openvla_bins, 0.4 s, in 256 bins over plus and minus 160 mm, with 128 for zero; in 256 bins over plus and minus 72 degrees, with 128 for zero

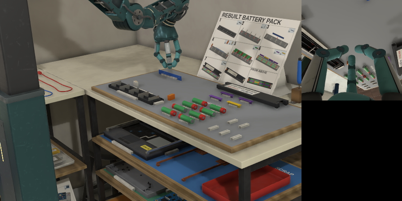R 73 -141 1909, 14 97 22, 86 0 -52, 18, tips 0 -17 152, 15 8 153, -15 9 153. Base. Camera 594, -6 -95 -32

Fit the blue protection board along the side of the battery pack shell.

137 107 155 128 67 99 31 128 128 128 128 128 128 128 128 128 128 128 128
